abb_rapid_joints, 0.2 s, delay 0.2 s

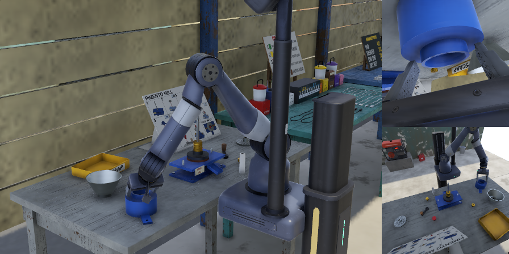R joints -62 47 96 -59 56 -46, 397 299 77, 62 -34 -71, 48 88 0, 84. Torso joints 519. Base. Camera -799 1441 817, 62 -73 -29, -77 -64 -1
MoveAbsJ [-62.0,47.5,96.2,-58.9,55.6,-46.0], vmax, fine, tool0;
g_MoveTo 84.2;
Set_torso [519.4];
Set_base [0.0,0.0,0.0];

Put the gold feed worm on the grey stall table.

MoveAbsJ [-63.2,46.1,96.3,-57.5,56.9,-46.7], vmax, fine, tool0;
Set_base [0.1,0.2,0.0];
